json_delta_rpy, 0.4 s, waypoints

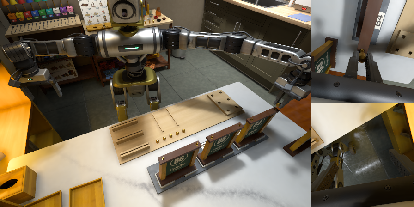R 249 -401 1032, 0 0 -100, 0 -100 0, 110. L 443 620 997, 0 0 -100, -96 -26 0, 16. Base. Camera 854 4 1512, -70 10 -71, 16 99 -1

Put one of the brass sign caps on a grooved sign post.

{"right": {"position": {"x": 0.0, "y": 0.1, "z": 0.1}}, "left": {"position": {"x": 0.3, "y": 0.6, "z": -22.0}, "rotation": {"roll": 0.0, "pitch": -0.1, "yaw": 0.0}, "grip": 0.00}, "base": {"forward": -0.1, "left": 0.0, "turn_left": 0.0}}
